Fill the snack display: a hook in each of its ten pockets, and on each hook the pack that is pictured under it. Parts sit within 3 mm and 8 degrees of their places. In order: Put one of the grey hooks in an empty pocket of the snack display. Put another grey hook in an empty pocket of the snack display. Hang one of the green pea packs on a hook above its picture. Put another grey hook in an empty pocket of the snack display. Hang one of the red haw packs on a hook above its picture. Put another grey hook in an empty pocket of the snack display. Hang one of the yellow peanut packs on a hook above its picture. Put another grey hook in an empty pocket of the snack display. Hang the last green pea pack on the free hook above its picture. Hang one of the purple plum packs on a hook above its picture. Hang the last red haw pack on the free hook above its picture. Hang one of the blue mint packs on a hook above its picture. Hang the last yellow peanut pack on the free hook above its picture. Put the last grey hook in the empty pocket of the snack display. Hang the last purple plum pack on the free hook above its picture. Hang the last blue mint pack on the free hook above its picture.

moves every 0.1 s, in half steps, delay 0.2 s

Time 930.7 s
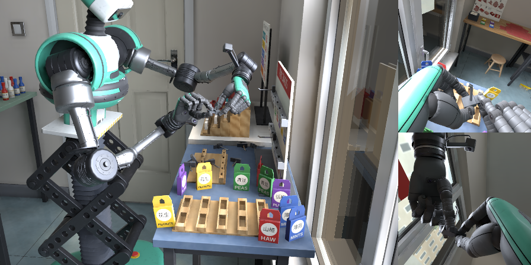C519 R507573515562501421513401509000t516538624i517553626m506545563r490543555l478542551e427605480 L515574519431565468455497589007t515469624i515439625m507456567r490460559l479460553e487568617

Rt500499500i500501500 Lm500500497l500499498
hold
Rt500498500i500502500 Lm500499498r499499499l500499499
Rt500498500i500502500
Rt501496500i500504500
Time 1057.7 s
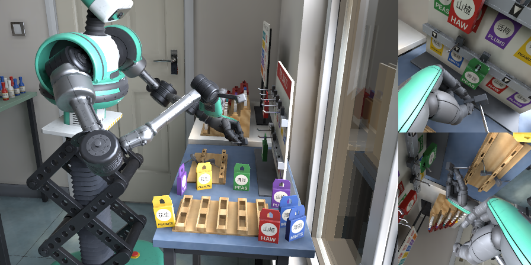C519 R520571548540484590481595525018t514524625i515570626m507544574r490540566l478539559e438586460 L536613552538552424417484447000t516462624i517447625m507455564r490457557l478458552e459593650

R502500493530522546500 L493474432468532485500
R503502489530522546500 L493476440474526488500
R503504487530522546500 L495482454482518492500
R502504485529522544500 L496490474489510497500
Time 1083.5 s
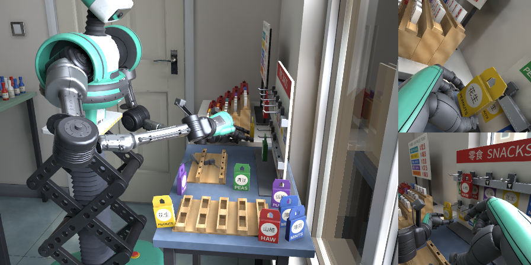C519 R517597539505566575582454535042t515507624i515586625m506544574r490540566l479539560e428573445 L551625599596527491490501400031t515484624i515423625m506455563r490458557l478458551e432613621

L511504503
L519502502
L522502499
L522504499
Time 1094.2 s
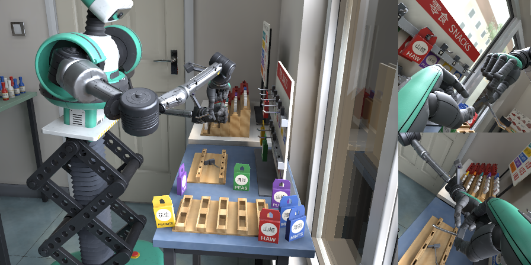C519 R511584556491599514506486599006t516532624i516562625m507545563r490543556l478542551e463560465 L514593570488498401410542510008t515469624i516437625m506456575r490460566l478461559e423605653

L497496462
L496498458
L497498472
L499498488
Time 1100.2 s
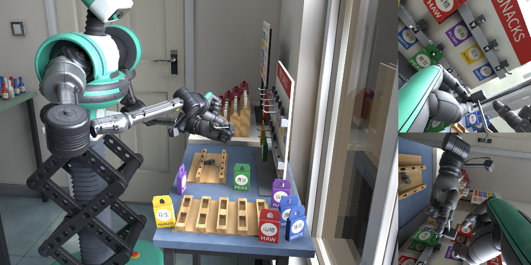C519 R519586531579553532468490594017t515524624i515570625m506543574r490540566l479539560e426564441 L526600540534496406407489466000t515460624i516445625m507455563r490457556l478458551e428611636

Lt502490497
R501506506503502495500
R504520516505508488500
R514530521507510486500
R526528520504506491500
R528518514
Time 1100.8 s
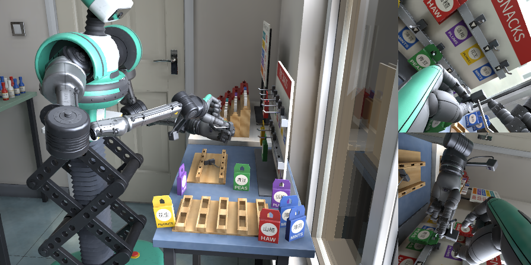C519 R520589534583547530471489595017t515524624i515570625m506543574r490540566l479539560e426566442 L526600540534496406407489466000t515460624i516445625m507455563r490457556l478458551e428611636

R516508508
hold
hold
hold
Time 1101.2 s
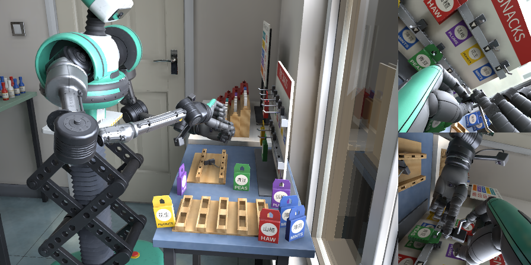C519 R524592536584546530472489595017t515524624i515570625m506543574r490540566l479539560e429570444 L526600540534496406407489466000t515460624i516445625m507455563r490457556l478458551e428611636

hold
hold
R501500498
hold
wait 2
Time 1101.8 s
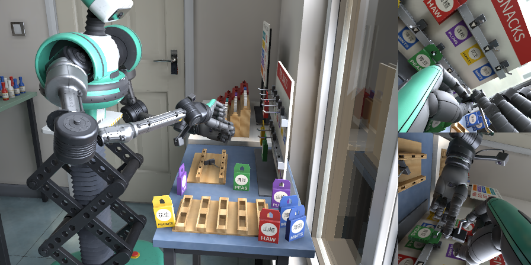C519 R524592535584546530472489595017t515524624i515570625m506543574r490540566l479539560e428570444 L526600540534496406407489466000t515460624i516445625m507455563r490457556l478458551e428611636

Rt500505500i500495500
Rt500510500i501490500
Rt500511500i501489500
Rt500502500i500498500
Rt500504498i500495498m500500498r500500498l500500499
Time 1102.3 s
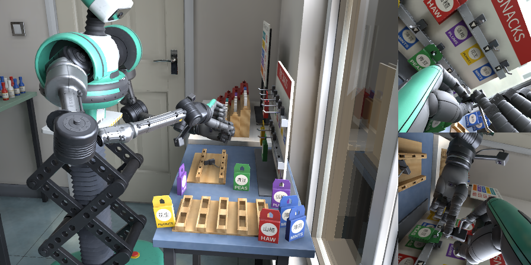C519 R524592535584546530472489595007t515531624i515564626m506543574r490540566l479539560e428570444 L526600540534496406407489466000t515460624i516445625m507455563r490457556l478458551e428611636

Rt501509497i502490496m500500497r500500497l500500497
Rt501511496i502488496m500500497l501500497
Rt501513496i502487496m500500497r500500497
Rm500500497r500500497l501501497
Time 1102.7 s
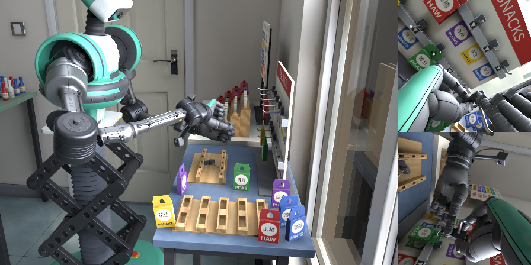C519 R524592535584546530472489595006t515532624i516562625m506543572r490540564l479539558e428570444 L526600540534496406407489466000t515460624i516445625m507455563r490457556l478458551e428611636

Rm500500497
Rm500500497r500500497l500500498
Rm500500497l500500498 Lt501493498i501508498
Rm500500497r500501497l500500498 Lt500498499i500503499
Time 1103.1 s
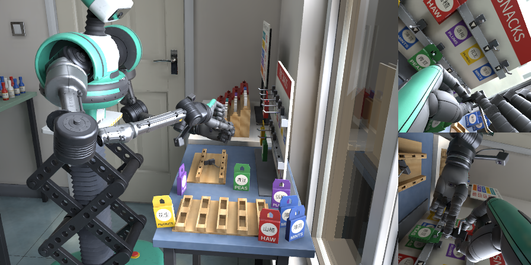C519 R524592535584546530472489595006t516532624i516562625m506544568r490540560l479540554e428570444 L526600540534496406407489466000t515460624i516445625m507455563r490457556l478458551e428611636

Lt500501500i500499500
Rm500500497l500501499 Lt500501500i500498500
Rm500501498r499501499l500501499 Lt500501500i500498500
Lt500502500i499498500
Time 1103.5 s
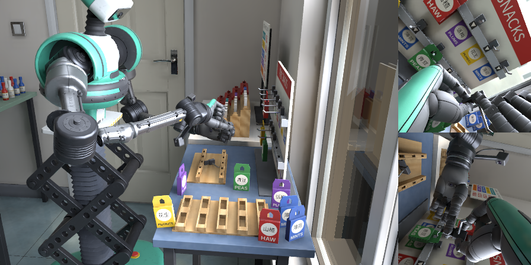C519 R524592535584546530472489595006t516532624i516562625m506544565r490541557l479540552e428570444 L526600540534496406407489466000t515462625i516444626m507455563r490457556l478458551e428611636

Lt500506500i499495500m500500502r500501501l500501501
Rm500501499r500501499l500501499 Lt500507500i499494500r500501502l500500503
Lm500501507r500502506l500501504
Lm500501504r500501504l501502506
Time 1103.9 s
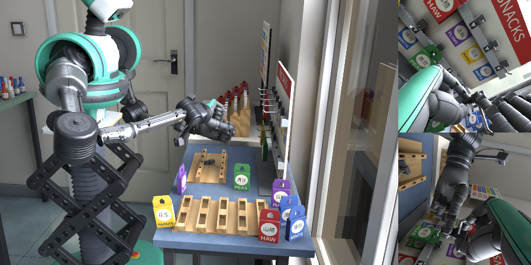C519 R524592535584546530472489595006t515532624i516562625m506545563r490542557l478541552e428570444 L526600540534496406407489466003t515466625i516440626m507455564r490457556l478459552e428611636

Lm500501506r500502506
Lm499500505r500501505l500500502
L499498502m499500505r500501503l500500502
L494500518r500500502
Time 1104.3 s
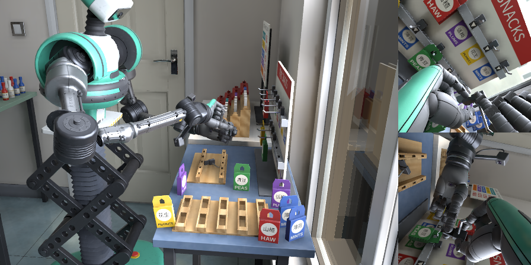C519 R524592535584546530472489595007t515532624i516562625m506545562r490543556l478542551e428570444 L526600540534496406407489466008t515470625i515437626m507457570r490460563l478461558e428611636

R502500500 L491504531504502499500
R517504502500504498500 L501524531514514499500l501501501
R536508505498510499500 L518542516526526498500
R562516509496518499500 L536554495534534496500
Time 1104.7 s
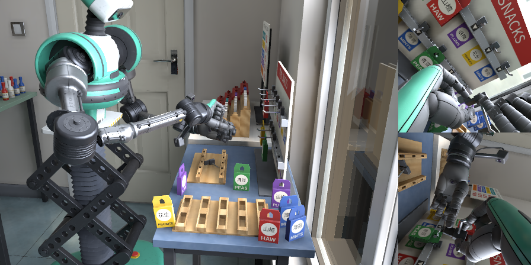C519 R524592535584546530472489595007t515532624i516562625m506545562r490543556l478542551e429570445 L524601544533497406406490467009t515470625i515437626m506456574r490460566l478460559e429609643

R581522511493526498500 L544556479538538495500
R595528510493532496500 L546554468540540494500
R601526510493536496500 L541554465542538496500
R599526509493534496500 L534554463542536496500
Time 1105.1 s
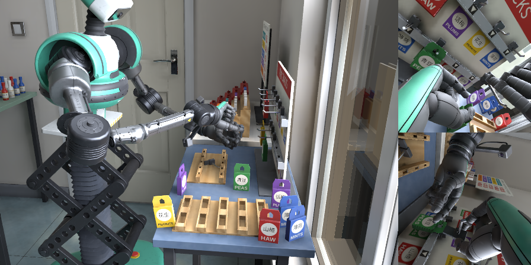C519 R540596537588545513488493599007t515532624i516562625m506545562r490543556l478542551e439574452 L531613541507521403400499492009t515470625i515437626m506456574r490460566l479461560e454595653

R590522507493530496500 L528554462538534495500
R572516501495520497500 L516546465528526495500
R551510498498512499500 L505536470520516497500
R526504496 L498520482
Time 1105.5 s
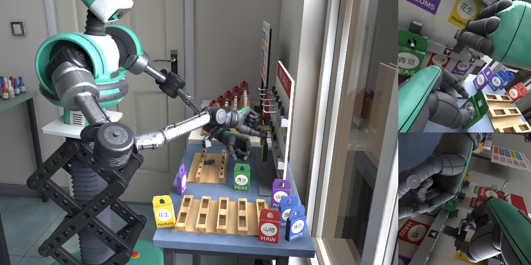C519 R557600537590543495507497600006t515532624i516562625m506545562r490543556l478542551e448583465 L536623534489542410401501513009t515470625i515437626m506456574r490460566l479461560e475578647

hold
hold
hold
R500500500
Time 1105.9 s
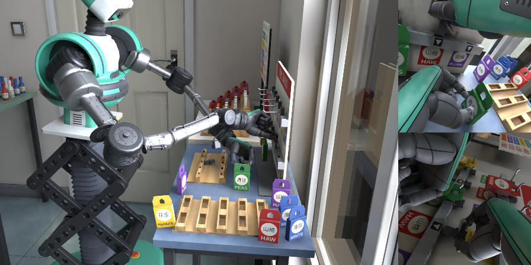C519 R562601537590543492510498599006t515532624i516562625m506545562r490543556l478542551e450583468 L536627531485547413402501517009t515470625i515437626m506456574r490460566l479461560e478576644

R502502501496500499500 Lt500505500i500496500
R507502502491500498500 Lt500510500i500490500
R507502502491498498500 Lt500515500i500485500
R506504501 Lt501517500i500483500
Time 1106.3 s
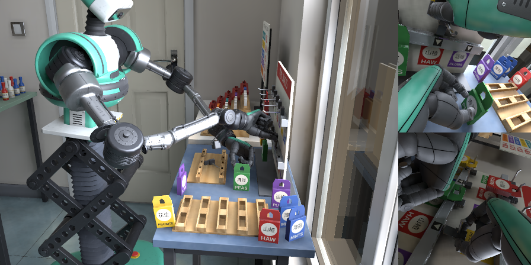C519 R563602537590542491510501600006t515532624i516562625m506545562r490543556l478542551e451583468 L536627531485547413401501517015t515474625i515433626m506456574r490460566l479461560e478576644

R504506499 Lt501517500i500484500
R500510500 Lt500511500
R498510500
R498512500
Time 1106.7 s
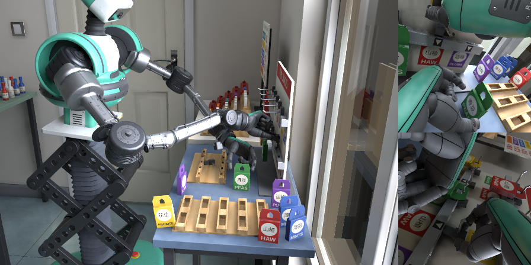C519 R564603537591541491509503600006t515532624i516562625m506545562r490543556l478542551e451583468 L536627531485547413401501517045t515494625i515413626m506456574r490460566l479461560e478576644

R500512500
R500512500
R500512500 L501500496
R500512500 L502500491
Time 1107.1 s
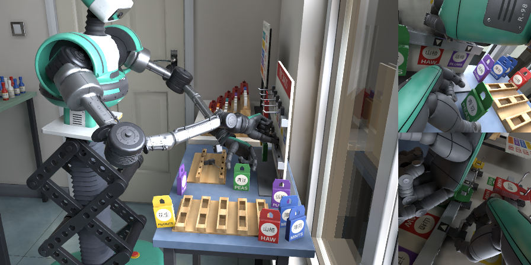C519 R564606537591541491509503600006t515532624i516562625m506545562r490543556l478542551e451584469 L536627531485547413401501517047t515496625i515411626m506456574r490460566l479461560e478576644

R500512500 L501500489500498500500
R500508500 L501500487
L501500487
R500502500 L501500487500498500500
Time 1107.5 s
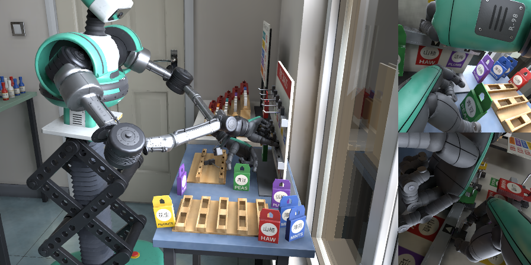C519 R564608537591541491509503600006t515532624i516562625m506545562r490543556l478542551e451584469 L536627529486547413401500516047t515496625i515411626m506456574r490460566l479461560e478577642

L501500489
L500502490
L500504490
L499506488
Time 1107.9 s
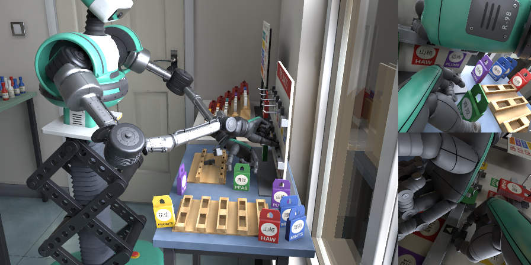C519 R564608537591541491509502600006t515532624i515562625m506545562r490543556l478542551e451584469 L537627527486547413401500516047t515496625i515411626m506456574r490460566l479461560e479577640

L499506488
L500504490
L498504490
L497504488
